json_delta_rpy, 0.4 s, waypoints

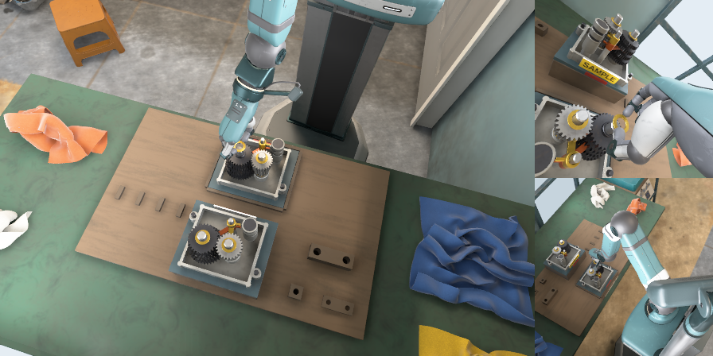R 524 -108 154, 0 0 -100, 97 -26 0, 13, tips 17 27 107, 17 65 109, 7 45 62. Base. Camera 864 81 858, -38 -13 -92, -38 93 3

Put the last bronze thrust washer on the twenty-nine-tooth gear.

{"arm": {"position": {"x": -0.6, "y": 0.0, "z": -4.7}, "rotation": {"roll": 0.1, "pitch": 0.0, "yaw": 0.0}, "grip": 0.00, "thumb": {"thumb_x": -1.1, "thumb_y": 4.0, "thumb_z": -2.1}, "index": {"index_x": 1.0, "index_y": -7.1, "index_z": -3.1}, "middle": {"middle_x": 0.0, "middle_y": 0.0, "middle_z": 0.4}}}
